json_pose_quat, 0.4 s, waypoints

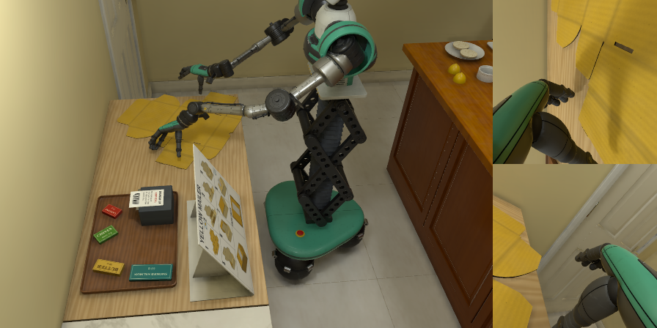R 585 -238 937, 40 -24 -88, 75 -46 47, 96, tips 15 -12 123, 21 106 124, 4 106 125, -13 107 122, -28 104 102. L 680 214 917, 27 51 -81, -81 58 10, 96, tips 15 12 123, 21 -106 124, 4 -106 125, -13 -107 122, -28 -104 102. Base. Camera 501 1681 2126, -7 -75 -66, -100 9 0
{"right": {"position": [0.585, -0.238, 0.937], "rotation": [0.210, 0.845, 0.476, 0.121], "gripper": 0.096, "thumb": [0.015, -0.012, 0.123], "index": [0.021, 0.106, 0.124], "middle": [0.004, 0.106, 0.125], "ring": [-0.013, 0.107, 0.122], "little": [-0.028, 0.104, 0.102]}, "left": {"position": [0.680, 0.214, 0.917], "rotation": [0.247, -0.423, 0.853, 0.179], "gripper": 0.096, "thumb": [0.015, 0.012, 0.123], "index": [0.021, -0.106, 0.124], "middle": [0.004, -0.106, 0.125], "ring": [-0.013, -0.107, 0.122], "little": [-0.028, -0.104, 0.102]}, "base": [0.000, 0.000, 0.000]}

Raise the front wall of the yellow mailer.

{"right": {"position": [0.586, -0.237, 0.919], "rotation": [0.210, 0.846, 0.475, 0.121]}, "left": {"position": [0.681, 0.213, 0.899], "rotation": [0.249, -0.424, 0.853, 0.175]}}
